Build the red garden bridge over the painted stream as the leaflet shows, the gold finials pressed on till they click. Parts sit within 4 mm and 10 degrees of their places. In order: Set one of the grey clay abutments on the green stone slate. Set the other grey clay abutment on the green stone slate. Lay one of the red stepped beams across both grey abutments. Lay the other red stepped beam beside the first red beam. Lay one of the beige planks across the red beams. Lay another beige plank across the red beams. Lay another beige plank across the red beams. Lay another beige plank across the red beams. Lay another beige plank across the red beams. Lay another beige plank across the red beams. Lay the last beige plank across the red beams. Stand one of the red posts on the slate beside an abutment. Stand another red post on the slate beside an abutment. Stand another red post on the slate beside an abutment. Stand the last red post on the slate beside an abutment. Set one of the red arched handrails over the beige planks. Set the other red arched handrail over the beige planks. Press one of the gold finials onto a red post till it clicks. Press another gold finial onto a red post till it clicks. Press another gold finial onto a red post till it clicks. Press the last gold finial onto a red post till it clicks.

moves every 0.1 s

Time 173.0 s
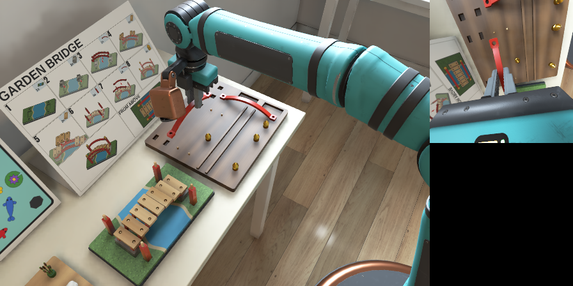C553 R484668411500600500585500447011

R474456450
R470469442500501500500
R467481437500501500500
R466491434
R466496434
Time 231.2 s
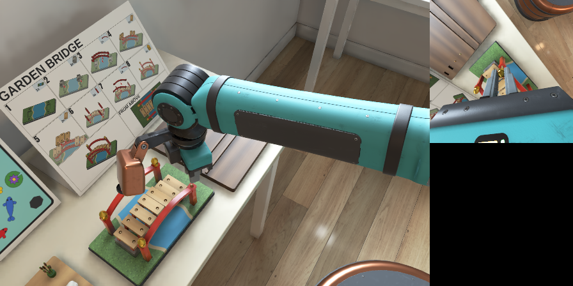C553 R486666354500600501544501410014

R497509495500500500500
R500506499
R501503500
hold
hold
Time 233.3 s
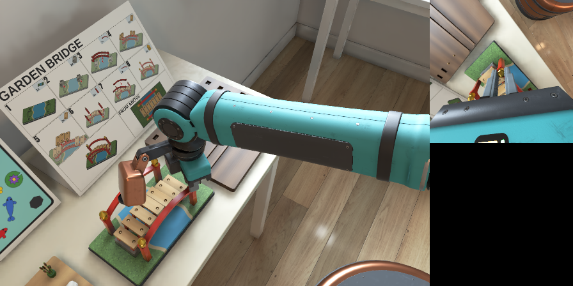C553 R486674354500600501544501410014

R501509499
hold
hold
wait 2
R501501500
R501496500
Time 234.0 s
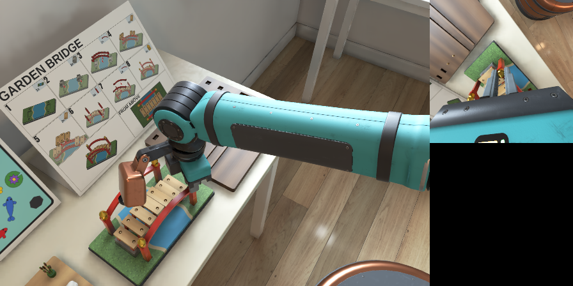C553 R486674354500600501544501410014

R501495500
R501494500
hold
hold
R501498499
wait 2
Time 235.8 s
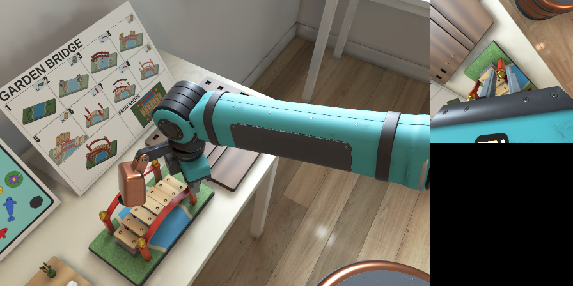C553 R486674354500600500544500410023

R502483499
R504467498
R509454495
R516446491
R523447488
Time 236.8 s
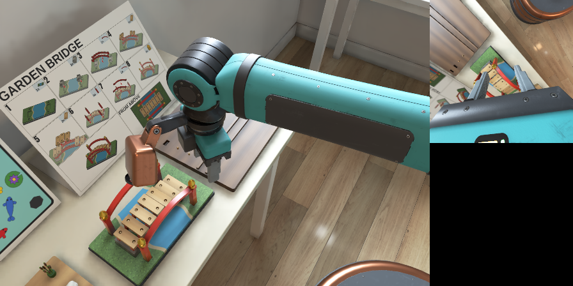C553 R494649349500600501544501410061

hold
hold
hold
hold
hold
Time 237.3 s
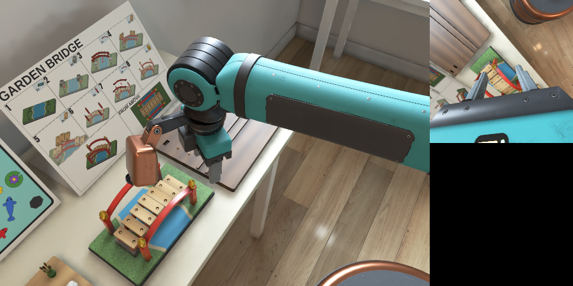C553 R495649349500600501544501410060

hold
hold
hold
hold
hold
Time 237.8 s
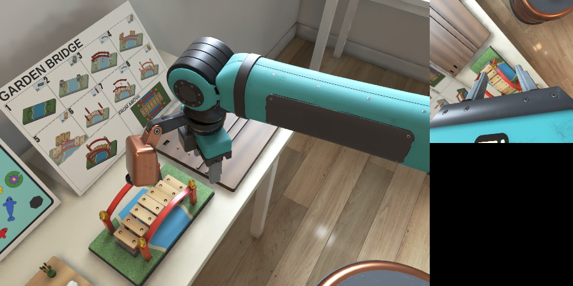C553 R495649349500600501544501410060

done
